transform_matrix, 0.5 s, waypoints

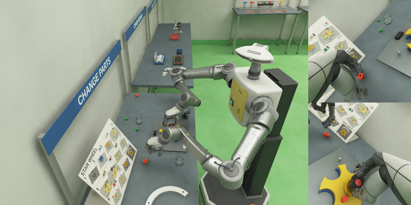R 534 -53 92, 0 1 -100, 100 -7 0, 28, tips 15 26 134, 25 68 134, 8 72 135, -11 46 60. L 660 178 93, 0 0 -100, -85 53 0, 42, tips 14 -22 134, 26 -79 135, 7 -80 135, -11 -43 71. Base. Camera 696 1084 1070, -4 -83 -56, -100 8 -5
right matrix: 0.067 0.998 0.004 0.534 0.998 -0.067 0.009 -0.053 0.009 0.003 -1.000 0.092; gripper: 0.028; thumb: 0.015 0.026 0.134; index: 0.025 0.068 0.134; middle: 0.008 0.072 0.135; ring: -0.011 0.046 0.060
left matrix: -0.531 -0.847 -0.003 0.660 -0.847 0.531 0.002 0.178 0.000 0.004 -1.000 0.093; gripper: 0.042; thumb: 0.014 -0.022 0.134; index: 0.026 -0.079 0.135; middle: 0.007 -0.080 0.135; ring: -0.011 -0.043 0.071
base: 0.000 0.000 0.000

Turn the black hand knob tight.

right matrix: 0.394 0.919 -0.002 0.532 0.919 -0.394 -0.001 -0.053 -0.001 -0.001 -1.000 0.093; gripper: 0.012; thumb: 0.018 0.065 0.119; index: 0.023 0.053 0.129; middle: 0.006 0.050 0.126; ring: -0.011 0.045 0.061
left matrix: -0.531 -0.847 -0.003 0.660 -0.847 0.531 0.001 0.178 0.001 0.003 -1.000 0.093; gripper: 0.041; index: 0.026 -0.080 0.136; middle: 0.007 -0.079 0.135; ring: -0.011 -0.044 0.070
